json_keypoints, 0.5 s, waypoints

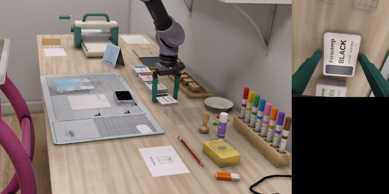R 885 130 775, 0 0 -100, -99 -14 0, 80. Camera 404 -1141 1328, 28 88 -38, 96 -28 6
{"arm": {"points": [885.3, 129.5, 894.5, 934.6, 136.7, 774.5, 835.6, 122.8, 774.6]}}

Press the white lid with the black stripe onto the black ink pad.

{"arm": {"points": [883.0, 130.3, 919.2, 923.0, 136.0, 799.2, 842.9, 124.8, 799.2]}}
